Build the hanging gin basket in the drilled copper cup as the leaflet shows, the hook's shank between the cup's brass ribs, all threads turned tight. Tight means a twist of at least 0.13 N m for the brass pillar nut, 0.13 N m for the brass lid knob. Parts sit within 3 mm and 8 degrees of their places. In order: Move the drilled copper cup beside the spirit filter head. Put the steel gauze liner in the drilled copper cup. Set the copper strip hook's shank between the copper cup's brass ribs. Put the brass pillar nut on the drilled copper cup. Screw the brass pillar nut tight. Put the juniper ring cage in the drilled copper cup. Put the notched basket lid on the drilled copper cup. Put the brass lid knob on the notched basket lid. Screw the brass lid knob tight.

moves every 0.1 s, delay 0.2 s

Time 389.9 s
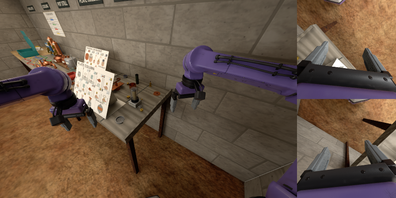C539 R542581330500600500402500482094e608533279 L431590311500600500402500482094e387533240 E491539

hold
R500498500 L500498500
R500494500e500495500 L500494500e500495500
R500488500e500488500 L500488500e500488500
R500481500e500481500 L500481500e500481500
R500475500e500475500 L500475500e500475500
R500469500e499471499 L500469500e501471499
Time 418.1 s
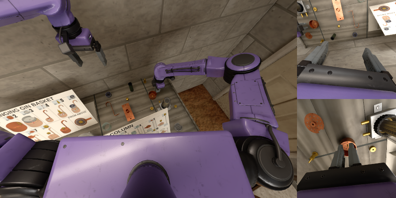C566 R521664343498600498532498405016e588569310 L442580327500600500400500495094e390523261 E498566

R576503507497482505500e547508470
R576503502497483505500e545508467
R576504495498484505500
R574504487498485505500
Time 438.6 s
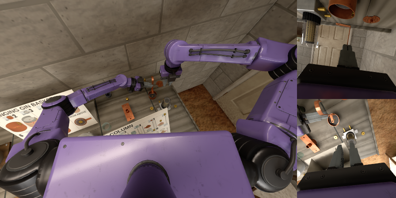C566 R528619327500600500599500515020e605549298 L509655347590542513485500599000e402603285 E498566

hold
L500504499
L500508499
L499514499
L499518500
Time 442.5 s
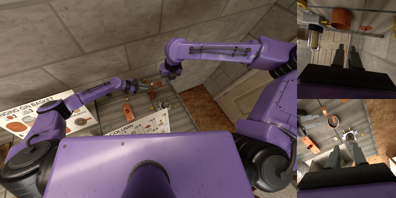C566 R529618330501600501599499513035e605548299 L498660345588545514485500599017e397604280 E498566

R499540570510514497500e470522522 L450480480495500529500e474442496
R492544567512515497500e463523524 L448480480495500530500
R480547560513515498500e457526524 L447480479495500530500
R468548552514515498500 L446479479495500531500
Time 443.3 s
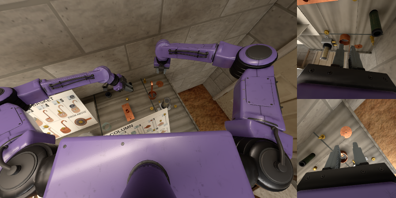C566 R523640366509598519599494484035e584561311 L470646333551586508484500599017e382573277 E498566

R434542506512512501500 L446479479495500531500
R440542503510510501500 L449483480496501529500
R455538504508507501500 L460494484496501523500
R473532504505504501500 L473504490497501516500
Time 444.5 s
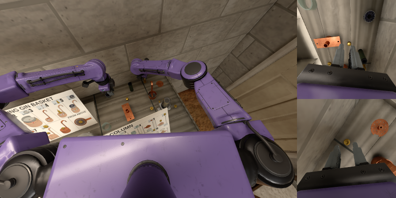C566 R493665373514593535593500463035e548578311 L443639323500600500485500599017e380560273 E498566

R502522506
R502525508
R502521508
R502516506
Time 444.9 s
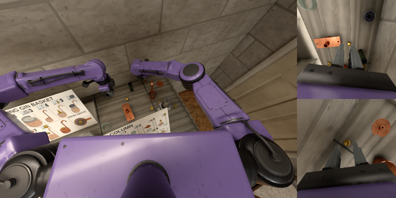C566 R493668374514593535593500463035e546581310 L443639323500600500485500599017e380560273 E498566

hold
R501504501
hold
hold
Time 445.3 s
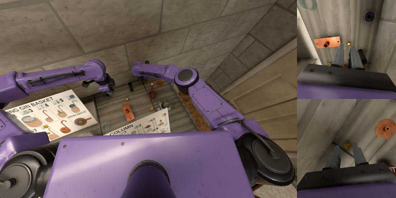C566 R493674376514593535593500463035e543585308 L443639323500600500485500599017e380560273 E498566

hold
R500500500500500500465
hold
hold
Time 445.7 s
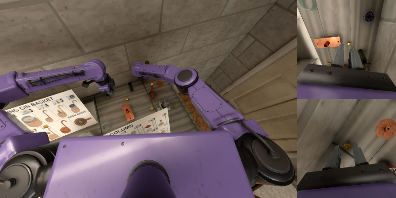C566 R493674376514593535593500463035e543586308 L443639323500600500485500599017e380560273 E498566

hold
R500498500
R500495500
R499488498e508494503
R499480496 Le500504500
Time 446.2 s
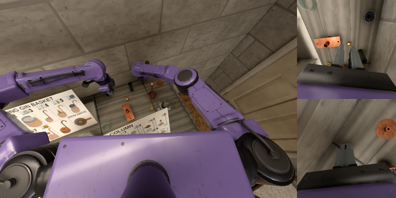C566 R493674376514593535593500463003e543586308 L443639323500600500485500599017e380560273 E498566

R498475494
R498475494
R498480494500500500500
hold
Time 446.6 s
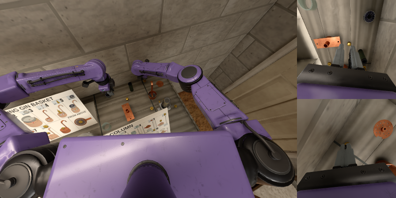C566 R493668375514593535593500463003e546583310 L443639323500600500485500599017e380561273 E498566

hold
hold
hold
hold
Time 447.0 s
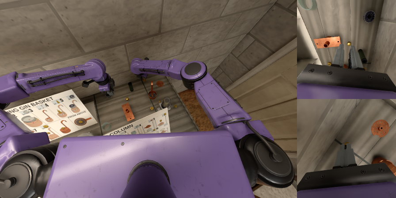C566 R492664374514593535593500463003e548579311 L443639323500600500485500599017e380561273 E498566

R497494496500499500500 L500500500500500500540
R493488490500497500500 L500500500500500500540
R483485473499492500500 L500500500500500500540
R474485456499487500500e507483504 L501499499500500500535
R469489440498480500500e509483504 L503494497
R472490431498476500500e513483504 L508491492
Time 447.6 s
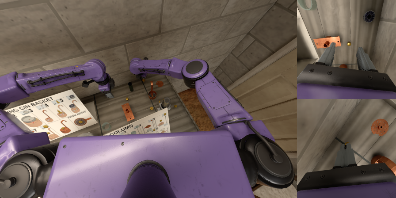C566 R491662371513593535594500466003e549576312 L443639323500600500485500599062e380561273 E498566

R489491430498471500500e526479505 L521495482
R509491433498468500500e543478505 L534505471500499500500
R535491446499467500500e562478503 L547518465500497499500
R554492460500468500500e576480498 L555527464500494498500
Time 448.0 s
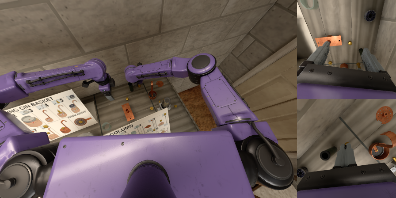C566 R483659353505593536599500488003e553571313 L445637321500600500484500599088e380560273 E498566

R567494475501472501500e580483492 L559533470500487495500
R568497486501477501500e579489486 L559536479500479492500e531518534
R555504495501483500500e560496486 L554535491499468488500e524523528
R538510500501489500500e540504488 L547533502498458484500e518527516
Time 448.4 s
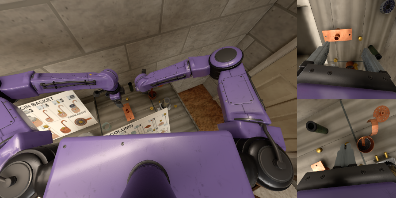C566 R495657339492593536598500521003e573565314 L460644311501600500479500598088e386562282 E498566

R520509502 L538527512495451482500e507525507
L530523519493448480500e501524500
L525519522490447479500e497522496
L522516523488446479500e495523493
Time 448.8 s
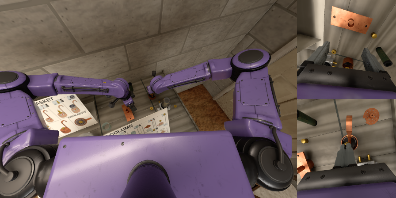C566 R509659338487593535593500536003e588565310 L475655310514599502445506583088e392569289 E498566

L519513523485447478500e494522491
R500500500 L517511523483447478500e493521490
L514510523480449478500e494520490
L512509523478450477500e494521489
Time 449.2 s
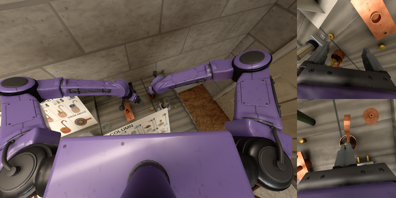C566 R510659338486593535593500536003e589565310 L483660316533594504413529540088e392575288 E498566

L511508522475451477500
L510507522473452477500
L509505521470454477500
L508504521468456476500e498519491
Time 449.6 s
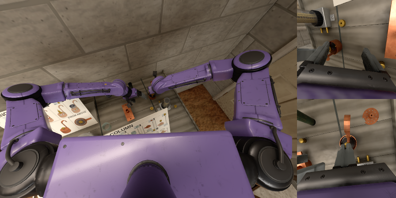C566 R510659338486593535593500536003e589565310 L488663323552585507416552485088e391581285 E498566

L507504521466458476500e499524489
L507506520464460476500e501529488
L508508520462462476500
L509511519461464475500
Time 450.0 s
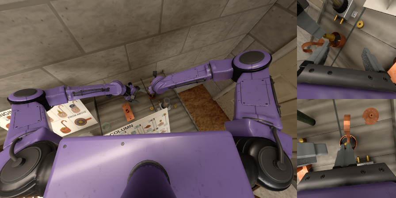C566 R510659338486593535593500536003e589565310 L491665328568573509449555434088e390587283 E498566

L511516519460467476500
L513522518461471477500
L512524514470479482500
L511524509480486488500
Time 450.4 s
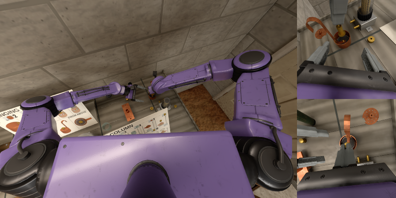C566 R510659338486593535593500536003e589565310 L494668334581558511493528404088e392597280 E498566

L507517505
hold
hold
hold
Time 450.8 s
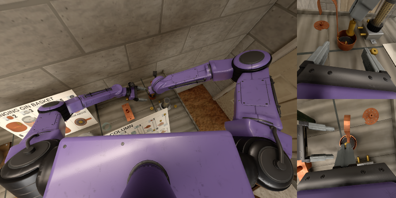C566 R510659338486593535593500536003e589565310 L497675338587547513514501401088e399606279 E498566

hold
L506503500e505506499
L512506501
L521511502
L527514504
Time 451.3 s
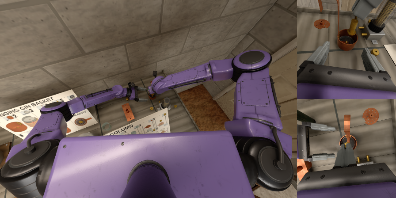C566 R510659338486593535593500536003e589565310 L497676338587547513515500401088e399607279 E498566

L530515504
L528514504
L522511503
L515508502
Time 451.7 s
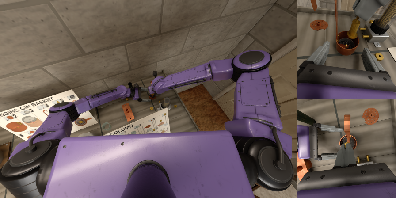C566 R510659338486593535593500536003e589565310 L504680339587547513515500401088e406611281 E498566

hold
hold
hold
hold
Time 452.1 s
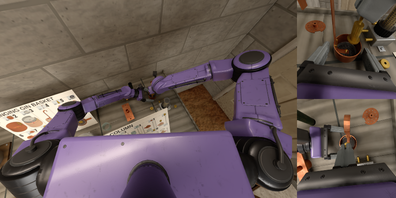C566 R510659338486593535593500536003e589565310 L510683340587547513515500401088e411613283 E498566

L500500500500500500493
hold
hold
L500500500500500500493
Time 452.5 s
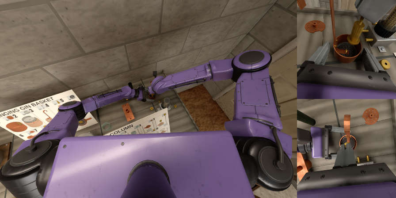C566 R510659338486593535593500536003e589565310 L510683340587547513515500401081e411613283 E498566

hold
L500500500500500500493
hold
L500500500500500500493
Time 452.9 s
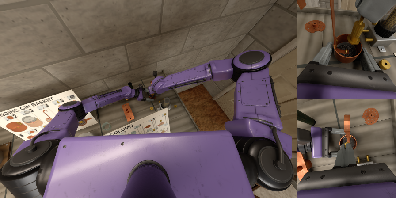C566 R510659338486593535593500536003e589565310 L510683340587547513515500401067e411613283 E498566

hold
L500499500500500500493
L500499500500500500504
hold
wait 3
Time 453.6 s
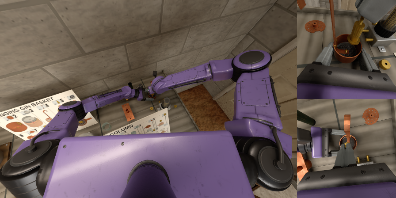C566 R510659338486593535593500536003e589565310 L510683340587547513515500401066e411613283 E498566

hold
R500503502
R500507504
R500514505
R500519505499499500500
R500523503
R500525501
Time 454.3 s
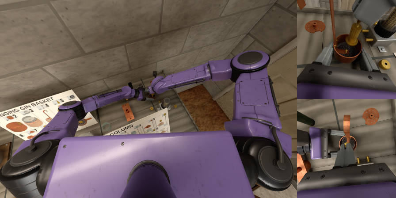C566 R510661339486593535593500536003e588566310 L510683340587547513515500401066e411613283 E498566

R500523500e495517501
R500520499
R500515500
R500510500
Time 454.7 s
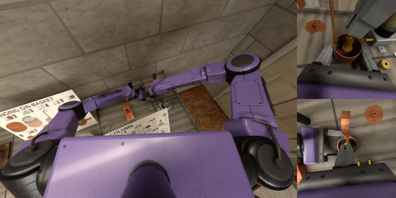C566 R510668340486593534593500537003e586570310 L510683340587547513515500401066e411613283 E498566

hold
hold
hold
R500500499501509500500
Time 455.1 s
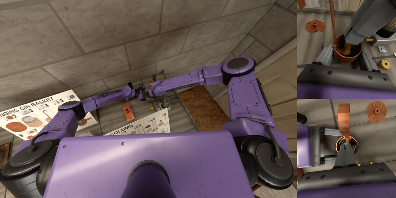C566 R510672340486593534593500537003e586573310 L510683340587547513515500401066e411613283 E498566

R500500499500518500500
R500500500500531499500e483508504
R500500500500541500500
R500501500500548500500
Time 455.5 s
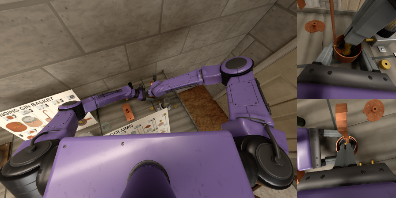C566 R510672340490593536596500528003e585573311 L510683340587547513515500401066e411613283 E498566

R500501500501550500500e470508505
R500500500500545500500
R500500500500537500500
R500500500500524500500
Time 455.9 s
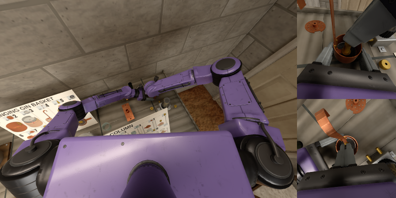C566 R510672340510593536597500474003e575576313 L511683340587547513515500401066e411613283 E498566

hold
hold
hold
hold
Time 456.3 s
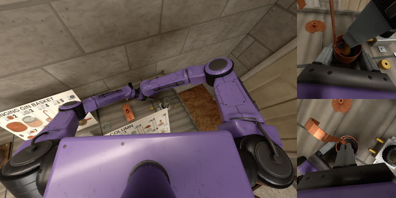C566 R510672340517593533589499455003e571576313 L511683340587547513515500401066e412613283 E498566

hold
R500500500500500500510
R500500500500500500509
hold
hold
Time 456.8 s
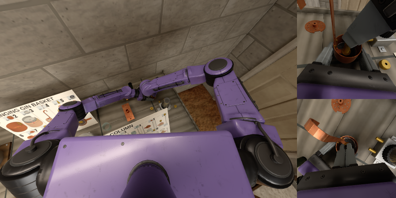C566 R510672340517593533589500454014e571576313 L511683340587547513515500401066e412613283 E498566

R500500499498500501500
R500500500493500504500
R500500500486500508500
R501500500479500511500e524509495
R500500500476500513500
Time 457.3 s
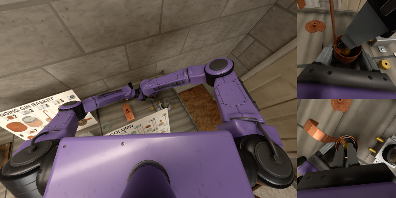C566 R510673340516594530589500454012e572576313 L511683340587547513515500401066e412613283 E498566

R501499500477500513500
R500499501483500510500
R500499500489500506500
R499499500495500503500
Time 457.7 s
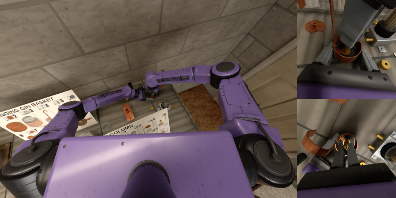C566 R510673340504600507589500454012e578579312 L510683340587547513515500401066e411613283 E498566

hold
hold
hold
hold
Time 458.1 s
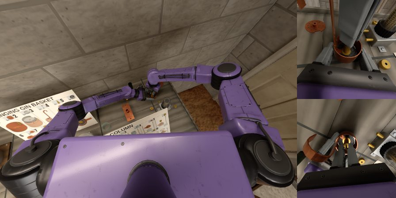C566 R510672340500600500589500454012e580580311 L510683340587547513515500401066e411613283 E498566

R500500499500497500500
R500500499500478500500
R500500499500457500500e501506499
R501500500500439500500
R501500500500430500500e504510497
R501500500500426500500
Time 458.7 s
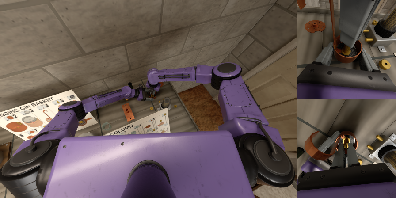C566 R510672340500600500595500469012e580580311 L510683340587547513515500401066e411613283 E498566

R500500500500429500500e503509497
R500500500500447500500
R500500500500468500500
hold
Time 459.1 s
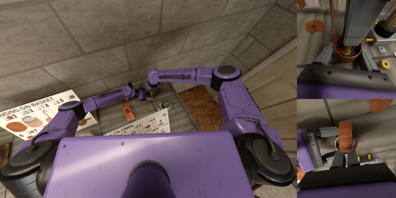C566 R510672340500600500591500542012e581583310 L510683340587547513515500401066e411613283 E498566

hold
hold
hold
R500500499500500500488
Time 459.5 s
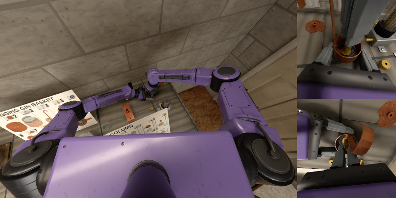C566 R510672340500600500576500565012e581584310 L510683340587547513515500401066e411613283 E498566

hold
hold
hold
R500500500500504500500
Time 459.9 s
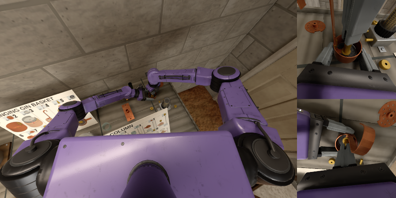C566 R510672340500600500576500565003e581584310 L511683340587547513515500401066e411613283 E498566

R500500500500522500500
R500500500500543500500e500495501
R500500500500560500500
R500500500500569500500e498494502
R500500500500572500500
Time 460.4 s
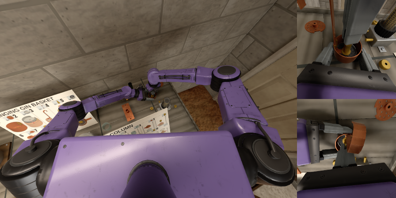C566 R510672340500600499589500545003e581583310 L511683340587547513515500401066e411613283 E498566

R500500500500574499500e497494502
R500500500500574499500
R500500500500574499500e496493502
R500500500501574499500
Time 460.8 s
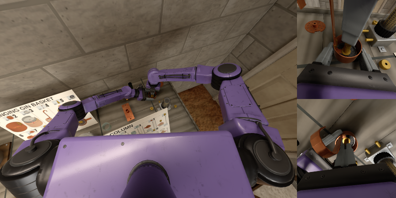C566 R510672340500600499596500472003e580581311 L511683340587547513515500401066e411613283 E498566

R500499500501574499500e496492502
R500499500500574499500
R500499499500574500500e497492502
R500499500500574500500
